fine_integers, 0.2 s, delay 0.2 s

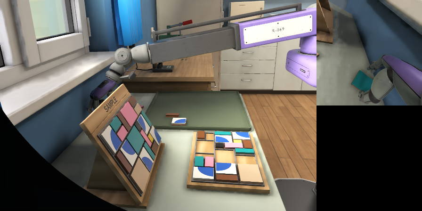R 895 194 820, 0 0 -100, 77 64 0, 61, tips 15 10 122, 24 85 123, 6 86 123, -9 32 78, -18 32 70. Base. Camera 591 1180 1205, 9 -94 -33, -100 -8 -4
89489,19396,81976,-13268,-28442,4,6097,1539,973,12223,2386,8548,12338,641,8591,12321,-898,3151,7822,-1818,3186,6985,0,0,0

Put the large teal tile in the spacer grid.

89593,19417,81426,-13350,-28450,-6,6115,1540,952,12221,2382,8545,12354,638,8611,12323,-902,3117,7709,-1790,3240,6973,17,-7,0
